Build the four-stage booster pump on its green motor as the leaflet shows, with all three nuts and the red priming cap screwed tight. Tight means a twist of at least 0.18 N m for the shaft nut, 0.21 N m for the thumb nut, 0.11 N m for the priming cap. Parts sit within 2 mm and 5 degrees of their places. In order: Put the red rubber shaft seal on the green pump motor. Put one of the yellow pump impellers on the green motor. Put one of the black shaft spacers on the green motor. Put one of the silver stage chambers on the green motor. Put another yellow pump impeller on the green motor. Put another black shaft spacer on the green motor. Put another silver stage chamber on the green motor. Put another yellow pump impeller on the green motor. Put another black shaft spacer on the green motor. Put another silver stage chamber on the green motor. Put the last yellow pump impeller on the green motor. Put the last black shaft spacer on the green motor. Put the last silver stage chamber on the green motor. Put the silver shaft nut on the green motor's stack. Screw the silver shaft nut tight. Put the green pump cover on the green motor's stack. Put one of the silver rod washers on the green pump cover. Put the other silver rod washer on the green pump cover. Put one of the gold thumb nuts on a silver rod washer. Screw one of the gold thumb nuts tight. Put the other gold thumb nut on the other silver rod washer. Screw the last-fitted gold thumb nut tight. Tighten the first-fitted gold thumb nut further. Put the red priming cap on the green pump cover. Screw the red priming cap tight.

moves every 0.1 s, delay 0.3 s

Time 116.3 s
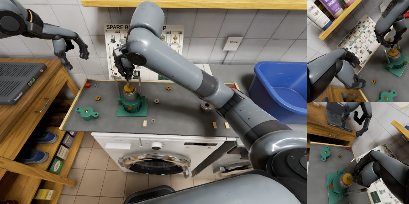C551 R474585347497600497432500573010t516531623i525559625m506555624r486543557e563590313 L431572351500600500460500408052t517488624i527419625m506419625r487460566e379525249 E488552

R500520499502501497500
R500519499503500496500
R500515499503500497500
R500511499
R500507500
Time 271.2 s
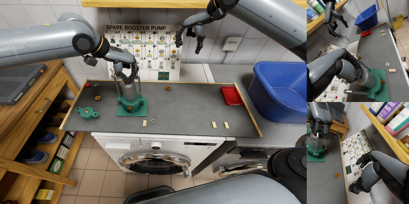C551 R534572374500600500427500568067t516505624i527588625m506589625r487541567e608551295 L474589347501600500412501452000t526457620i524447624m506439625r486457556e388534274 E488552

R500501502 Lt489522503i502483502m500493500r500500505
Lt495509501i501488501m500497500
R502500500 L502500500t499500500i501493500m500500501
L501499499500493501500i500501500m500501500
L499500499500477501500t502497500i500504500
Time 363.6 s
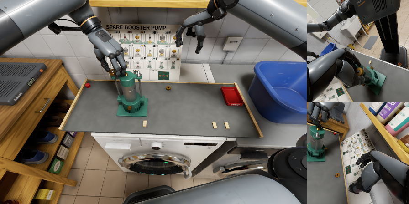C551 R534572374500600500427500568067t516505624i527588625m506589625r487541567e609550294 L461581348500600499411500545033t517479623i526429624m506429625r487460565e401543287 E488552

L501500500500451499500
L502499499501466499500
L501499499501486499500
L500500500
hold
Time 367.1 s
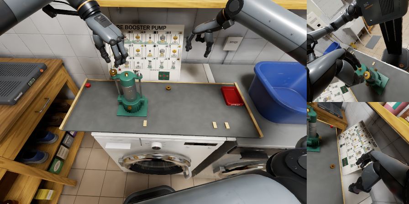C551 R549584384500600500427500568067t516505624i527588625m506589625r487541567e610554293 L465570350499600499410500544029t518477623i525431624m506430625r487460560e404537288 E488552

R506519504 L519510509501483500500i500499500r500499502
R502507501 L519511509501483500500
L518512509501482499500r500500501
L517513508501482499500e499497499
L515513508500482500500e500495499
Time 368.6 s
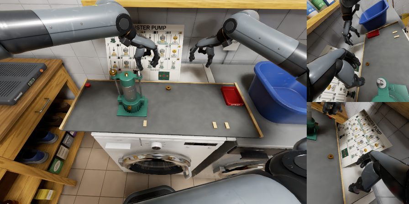C551 R556599389501600500427500568067t516505624i527588625m506589625r487541567e610560293 L493587365500600499415499447039t517481623i526425624m506425625r487460567e409532290 E488552

L514515506501483500500e516494505
L513515507501483500500e518495506
L513515507501482500500
L514516507500482500500
L513517507500483500500
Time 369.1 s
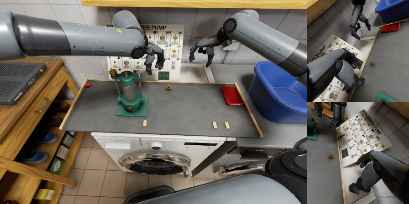C551 R556599389501600500427500568067t516505624i527588625m506589625r487541567e610560293 L501595369500600499436499423039t517481623i526425624m506425625r487460567e417528293 E488552

L513517507501483500500
L513517507501482500500
L514518507501482500500
L514519507501482500500e527511507
L514520507500482500500e530512506
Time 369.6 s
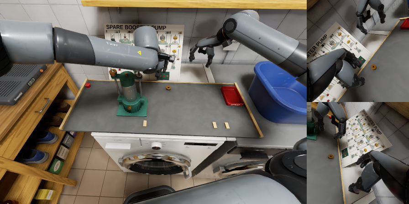C551 R556599389501600500427500568067t516505624i527588625m506589625r487541567e610560292 L508604373500600499465500406039t517481623i526425624m506425625r487460567e428530297 E488552

L514521508500483500500
L514524507501483500500
L514526507501483501500
L511525505501485501500
L508523503501487500500
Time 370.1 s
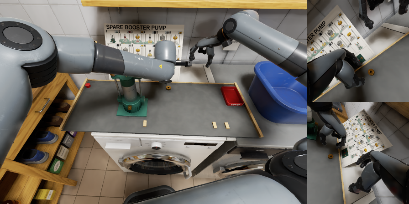C551 R556599389501600500427500568067t516505624i527588625m506589625r487541567e610560293 L516615377501600499498499400039t517481623i526425624m506425625r487460567e443537300 E488552

L504515502501492500500
L501506501500497500500
hold
L500500499
hold
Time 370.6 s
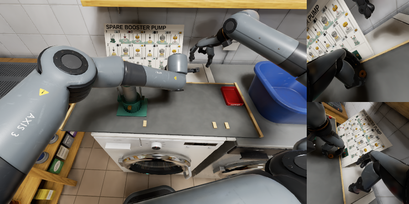C551 R556599389501600500427500568067t516505624i527588625m506589625r487541567e610560292 L520627379500600500520500402039t517481623i526425624m506425625r487460567e456548300 E488552

L500504500
L500510499e503502499
Re500499500 L500514499
L501513499
L500510500
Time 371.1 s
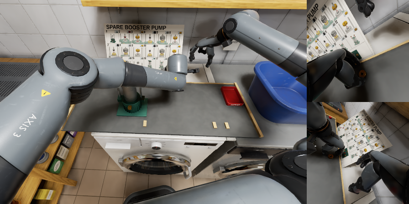C551 R556599389501600500427500568067t516505624i527588625m506589625r487541567e610560293 L520628379500600500521500402039t517481623i526425624m506425625r487460567e457549301 E488552

L500508499
L500504500
L500502500
hold
Lt500501501
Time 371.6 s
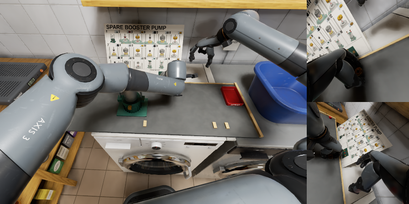C551 R556599389501600500427500568067t516505624i527588625m506589625r487541567e610560293 L520633379500600500521500402039t517481623i526425624m506425624r487460567e459552300 E488552

Lt500500501m500501501
L500501500t500496500i500504500m500505500
L500499500t500495500
Lt500494500m500506500
L499499500t500495500i500503501m500505500
Lt500496500i500503501m500505500
Lt500495500i500504500m500505500
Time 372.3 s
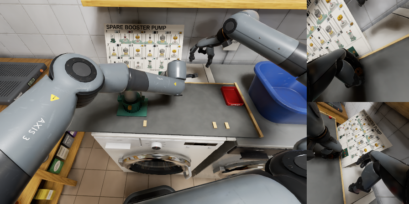C551 R556599389501600500427500568067t516505624i527588625m506589625r487541567e610559292 L520633379500600500520500402032t517478624i526429624m506429624r487460567e459552300 E488552

Lt500496500i499506500m500505500
Lt500498500i499506500m500505500
Lt500501500i499505500m500500499
Lt500495499i500502499m500503499
Lt501487497i500503498m500505498r500500498
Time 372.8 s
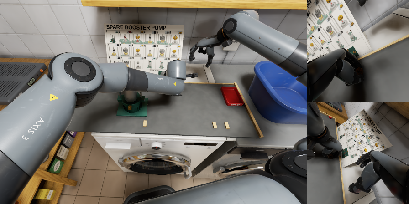C551 R556599389501600500427500568067t516505624i527588625m506589625r487541567e610559292 L520633379500600500521500402021t517473624i525434625m506435625r487460567e459552300 E488552

L500499499t501485496i500504498r500500497
L500491500i500505499m500506498
L500482500t501488497r500500497
L497473497500499500500t501489497i499506498r500500497
L493466494500498500500
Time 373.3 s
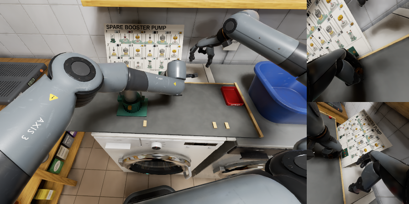C551 R556599389501600500427500568067t516505624i527588625m506589625r487541567e610559292 L520633379500600500520500402019t517471624i525435624m506436625r487460564e459552300 E488552

L487460489500496499500t501488497i499507498m500507497r500500497
L481459484499494499500t501486496m500508497e476465498
L478458481499492500500t502484496i499508498m500509497r500499497e476463494
L477458479500491501500e476466492
L476459478500491501500r500499498e477469491
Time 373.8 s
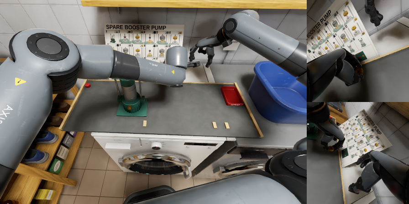C551 R556599389500600500427500568067t516505624i527588625m506589625r487541567e610559292 L516616375501600501525500403019t517471623i525435624m506436625r487460560e451541301 E488552

L475459478499491500500r500499498e476469488
L475460478499490500500
L474461477499490501500
L473462476499491501500
L473462476499492501500
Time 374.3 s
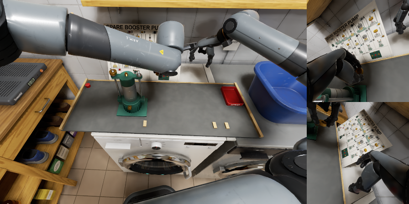C551 R556599389500600500427500568067t516505624i527588625m506589625r487541567e610560292 L504593364501600501540501408018t517471624i525435624m506436625r487458557e438523296 E488552

L474467477499493501500
L476474479499494501500e481483482
L481488484499496501500e486489487
L488501490499497500500e491496494
L494506495
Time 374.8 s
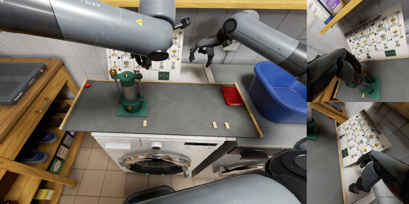C551 R556599389500600500427500568067t516505624i527588625m506589625r487541567e610560293 L490574351501600501553501415018t517471624i525435624m506436625r487458556e424511287 E488552

hold
hold
hold
hold
hold
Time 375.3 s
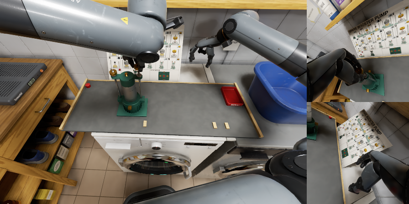C551 R556600389501600500427500568067t516505624i527588625m506589625r487541567e610560292 L485574347501600500556500417018t517471624i525435624m506436625r487458556e419508283 E488552

L500503500500500501500
L501505499
L501507499
L500508500
L499508500
L499509500
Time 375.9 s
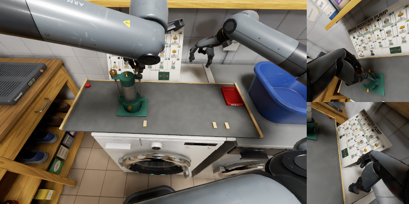C551 R556600389501600500427500568067t516505624i527588625m506589625r487541567e610560292 L486576347500600500556501417018t517471624i525435624m506436625r487458556e420509284 E488552

L500508501
L500505500
hold
hold
L499500500500522499500t501482494m500508496r500499500
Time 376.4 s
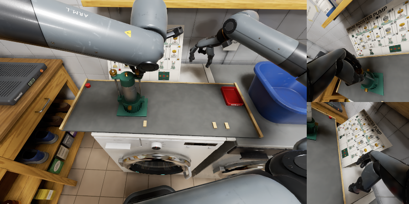C551 R556600389501600500427500568067t516505624i527588625m506589625r487541567e610560292 L486580347500600500556500417018t517472624i525436624m506437625r487458556e420510285 E488552

L499501500499545499500t502481494i499508498e460508483
L499501500499554499500m500509496
L499500500500554499500e461514481
L499501500500552499500
L499501500500548499500
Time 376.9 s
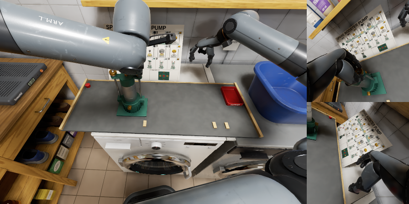C551 R556599389500600500427500568067t516505624i527588625m506589625r487541567e610559293 L486580347500600500517500401018t517471624i525436625m506437624r486457556e412512282 E488552

L499500500500545499500
L499501500500543499500
L500501500500543499500e493531511
L500500500500544499500e497548520
L499501501499546500500e507549525
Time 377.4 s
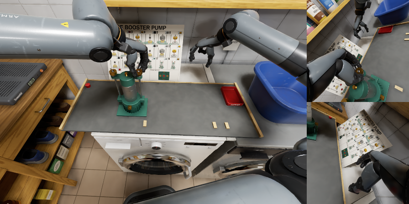C551 R556599389500600500427500568067t516505624i527588625m506589625r487541567e610559293 L485580347499600500433500426018t518471624i525435625m506437624r486457556e397519275 E488552

L499501501499550500500
L499500500499553500500t500482495i499510497
L499501500499554500500
L499501500499552500500e546509528
L499500500499536500500
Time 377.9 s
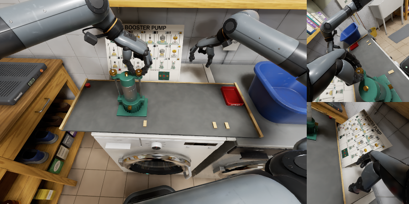C551 R556599389501600500427500568067t516505624i527588625m506589625r487541567e610560293 L485580347500600500400500504018t518470623i525435625m506437624r486457556e399539285 E488552

hold
L499500500500503500500
hold
hold
Lt501485496i499508498m500508497
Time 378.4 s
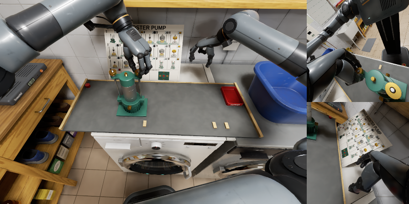C551 R556599389500600500427500568067t516505624i527588625m506589625r487541567e610559292 L485580347500600500421500561018t517470624i525435625m506437624r486457556e415544296 E488552

Lt500494498i500503499m500503499
Lt500501500i500499500m500499500
R499500500 Lt500501500i500499500m500499500
Lt500502500i500499500m500499500
Lt500502500i500498500m500498500
L500501499t500505500i500496500m500496500
Lt500506500i501494500m500494500r500501504
Lt500504500i500496500r500501505
Li500499500r500501505
L500499500500499500500m500500499r500501505
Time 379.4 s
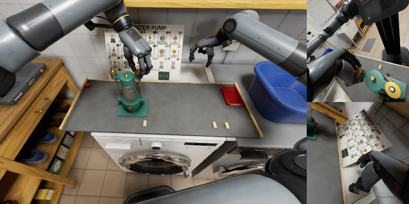C551 R556599389501600500427500568067t516505624i527588625m506589625r487541567e610560292 L485580347500600500421500562025t517474624i525431625m506432625r486457556e416544296 E488552

L500500500500482500500m500501500r500501505
L500500500500461501500r500501504e464494480
L498500499500449500500
L498499499501446499500
L500500499500448499500e469479472
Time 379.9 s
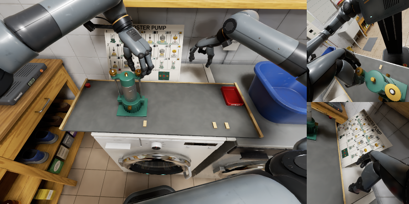C551 R556600389500600500427500568067t516505624i527588625m506589625r487541567e610560292 L485580347500600500415500553033t516478624i526428625m506428624r487459564e413544294 E488552

L502500499500451499500e479470474
L502500499501454500500
L501500499501456500500e495473484
L500499499501456499500
L500499499501455500500
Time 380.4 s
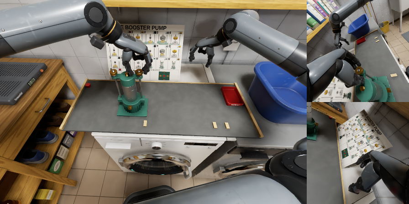C551 R556599389501600500427500568067t516505624i527588625m506589625r487541567e610560293 L485580348500600499408499462033t516478624i526428625m506429625r487459566e396534281 E488552

L501500500500454500500
L502501501500451500500e522487514
L501501501501448501500
L501499501501446502500
L501500501501447501500e545488522
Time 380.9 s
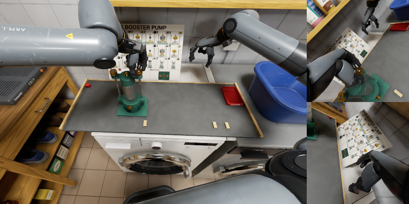C551 R556599389501600500427500568067t516505624i527588625m506589625r487541567e610559293 L485580347500600499467499406033t516478624i526428625m506429625r487459566e398524278 E488552

L501499500501462501500
hold
L499500499500496501500
hold
hold
